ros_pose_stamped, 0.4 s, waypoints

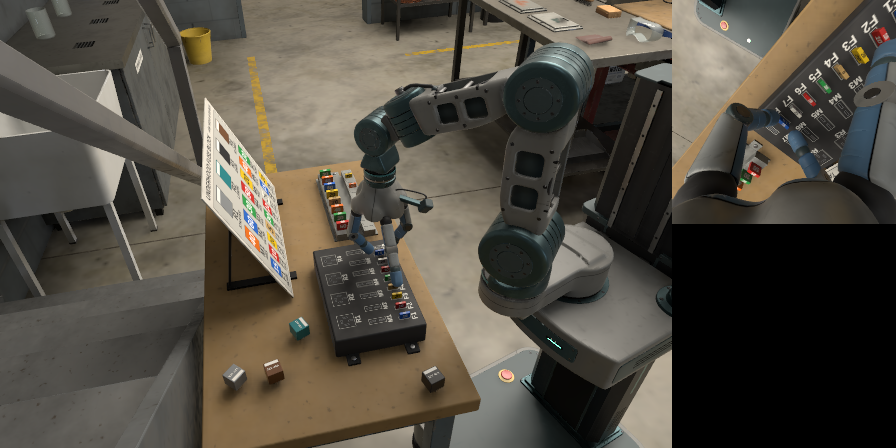R 355 -225 77, 0 0 -100, 96 -28 0, 24, tips 0 -21 157, 125 0 137, 0 21 157, -125 0 137. Base. Camera 760 437 745, -33 -71 -62, -89 46 -5
pose: {position: {x: 0.3547, y: -0.2249, z: 0.0770}, orientation: {x: -0.798, y: -0.602, z: 0.000, w: 0.001}}
gripper: {position: 0.0235}
thumb: {thumb_x: 0.0000, thumb_y: -0.0214, thumb_z: 0.1574}
index: {index_x: 0.1254, index_y: 0.0000, index_z: 0.1368}
middle: {middle_x: 0.0000, middle_y: 0.0212, middle_z: 0.1573}
ring: {ring_x: -0.1250, ring_y: 0.0000, ring_z: 0.1370}
base: {forward: 0.0000, left: 0.0000, turn_left: 0.000}

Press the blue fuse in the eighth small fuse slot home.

pose: {position: {x: 0.3549, y: -0.2252, z: 0.0812}, orientation: {x: -0.799, y: -0.602, z: 0.000, w: 0.001}}
gripper: {position: 0.0142}
thumb: {thumb_x: 0.0000, thumb_y: -0.0167, thumb_z: 0.1575}
index: {index_x: 0.1248, index_y: 0.0000, index_z: 0.1381}
middle: {middle_x: 0.0000, middle_y: 0.0165, middle_z: 0.1574}
ring: {ring_x: -0.1243, ring_y: 0.0000, ring_z: 0.1379}
